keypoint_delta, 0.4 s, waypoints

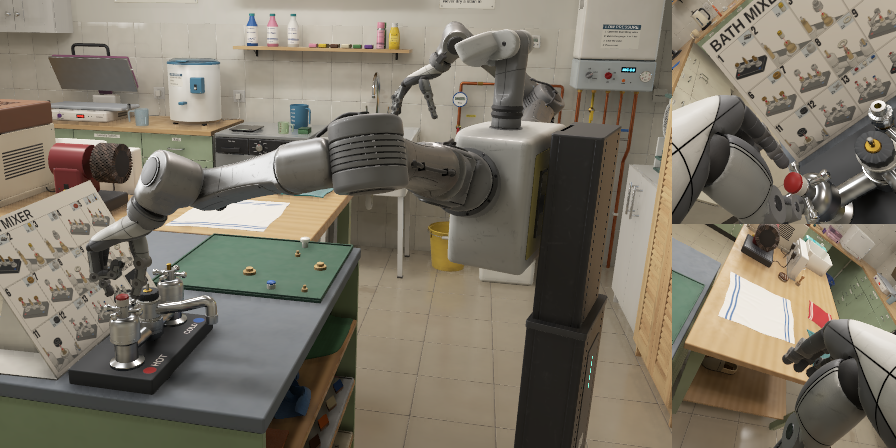R 231 226 1919, 0 100 0, -86 0 52, 104, tips 9 -10 133, 25 112 135, 7 113 135, -11 113 131. L -360 431 1044, 0 100 0, 98 0 -19, 18, tips 15 -27 134, 16 -75 136, 7 -47 80, -11 -44 71. Base. Camera 1464, 0 28 96, 100 -2 0

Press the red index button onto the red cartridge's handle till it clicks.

R500500500 L499512501505501498496501500t500501500i500500501m500500500r500500500 B500500500
